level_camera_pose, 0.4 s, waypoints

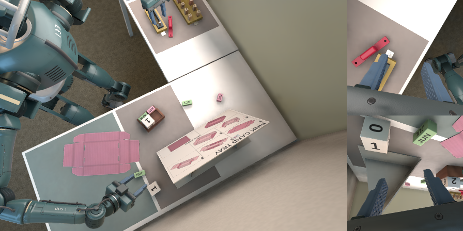R -136 922 -39, 55 68 48, -79 25 55, 59. L -59 863 708, 16 97 -18, -73 -1 -68, 55. Base. Camera 1038, 1 97 26, 100 -1 0
R466730240555568548421525555059 L485716427516597482427499432055 B500500500

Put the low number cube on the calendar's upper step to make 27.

R465740222574542553441502580059
